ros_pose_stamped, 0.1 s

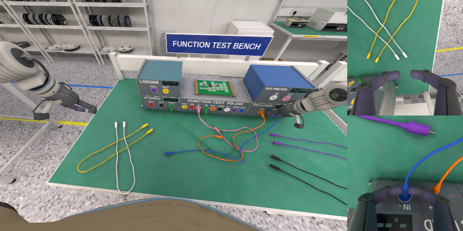R 555 -490 895, 43 1 -90, -2 100 0, 7, tips 0 -12 129, 0 12 130. L 367 372 1043, 29 -3 -96, 10 99 0, 19, tips 0 18 130, 0 -17 130. Base. Camera 95 7 1384, 64 6 -76, 10 -99 0
right_pose: {position: {x: 0.5545, y: -0.4904, z: 0.8946}, orientation: {x: -0.008, y: 0.976, z: 0.003, w: 0.220}}
right_gripper: {position: 0.0066}
right_thumb: {thumb_x: 0.0000, thumb_y: -0.0115, thumb_z: 0.1286}
right_index: {index_x: 0.0000, index_y: 0.0117, index_z: 0.1301}
left_pose: {position: {x: 0.3674, y: 0.3718, z: 1.0429}, orientation: {x: 0.050, y: 0.988, z: -0.009, w: 0.147}}
left_gripper: {position: 0.0186}
left_thumb: {thumb_x: 0.0000, thumb_y: 0.0182, thumb_z: 0.1299}
left_index: {index_x: 0.0000, index_y: -0.0170, index_z: 0.1304}
base: {forward: 0.0000, left: 0.0000, turn_left: 0.000}

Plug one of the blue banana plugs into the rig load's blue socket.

right_pose: {position: {x: 0.5577, y: -0.4902, z: 0.8956}, orientation: {x: -0.008, y: 0.975, z: 0.003, w: 0.221}}
right_gripper: {position: 0.0000}
right_thumb: {thumb_x: 0.0000, thumb_y: 0.0050, thumb_z: 0.1172}
right_index: {index_x: 0.0000, index_y: -0.0163, index_z: 0.1090}
left_pose: {position: {x: 0.3671, y: 0.3720, z: 1.0430}, orientation: {x: 0.050, y: 0.988, z: -0.009, w: 0.147}}
left_gripper: {position: 0.0185}
left_thumb: {thumb_x: 0.0000, thumb_y: 0.0179, thumb_z: 0.1297}
left_index: {index_x: 0.0000, index_y: -0.0173, index_z: 0.1306}
base: {forward: 0.0000, left: -0.0001, turn_left: 0.000}
